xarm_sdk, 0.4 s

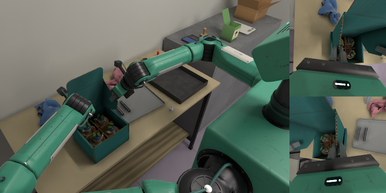R 629 69 242, 50 24 -83, 25 -96 -12, 12. L 622 246 241, 53 -19 -82, -15 -98 12, 8. Base. Camera 31 467 906, 52 -52 -68, -68 -74 4
right.set_servo_cartesian([629.2, 68.7, 242.1, -171.4, -33.0, 10.1])
right.set_gripper_position(92)
left.set_servo_cartesian([621.9, 246.3, 241.0, 171.5, -33.5, -3.9])
left.set_gripper_position(63)
base.move(0.0, 0.0, 0.0)

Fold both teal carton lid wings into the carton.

right.set_servo_cartesian([613.5, 69.9, 224.9, -168.3, -33.4, 8.8])
right.set_gripper_position(72)
left.set_servo_cartesian([605.9, 241.3, 222.9, 168.1, -33.8, -3.2])
left.set_gripper_position(43)
